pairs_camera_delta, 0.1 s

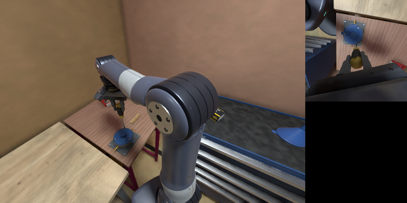R -172 35 548, -1 76 65, -100 -6 6, 31. Base. Camera 612, 0 -77 -64

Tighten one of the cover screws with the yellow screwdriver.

position x=+0 y=+5 z=+4 rotation rx=-0.1 ry=+3.4 rz=+2.8 grip=-9
